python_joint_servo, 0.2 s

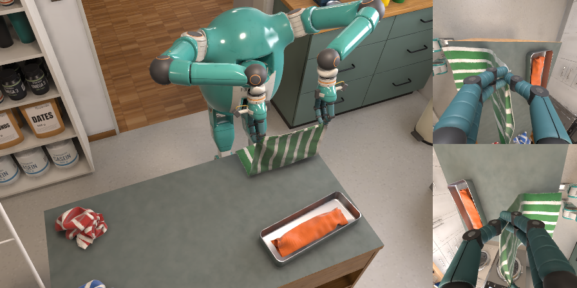R joints 110 62 -78 103 -84 86 66, 493 -149 1111, 28 -1 -96, -96 1 -28, 0, tips 0 -3 145, 12 0 145, -12 6 148. L joints 124 58 -97 104 -77 73 67, 489 117 1101, 28 0 -96, 96 -1 28, 0, tips 0 6 145, 12 -3 146, -12 -5 146. Torso joints 484. Base. Camera 1281 -576 2101, -62 22 -76, 34 94 -1
right.servo_j([1.916, 1.081, -1.368, 1.805, -1.461, 1.494, 1.160])
right.gripper.move(0.000)
right.move_thumb(0.000, -0.003, 0.145)
right.move_index(0.012, 0.000, 0.145)
right.move_middle(-0.012, 0.006, 0.148)
left.servo_j([2.157, 1.014, -1.700, 1.807, -1.338, 1.273, 1.175])
left.gripper.move(0.000)
left.move_thumb(0.000, 0.006, 0.145)
left.move_index(0.012, -0.003, 0.146)
left.move_middle(-0.012, -0.005, 0.146)
torso.move(0.484)
base.move(0.000, 0.000, 0.000)

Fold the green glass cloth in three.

right.servo_j([1.891, 1.060, -1.376, 1.762, -1.472, 1.477, 1.127])
right.gripper.move(0.001)
right.move_thumb(0.000, 0.022, 0.129)
right.move_index(0.012, -0.016, 0.136)
right.move_middle(-0.012, -0.018, 0.134)
left.servo_j([2.129, 0.995, -1.705, 1.766, -1.344, 1.262, 1.147])
left.move_thumb(0.000, -0.020, 0.129)
left.move_index(0.012, 0.015, 0.136)
left.move_middle(-0.012, 0.015, 0.135)
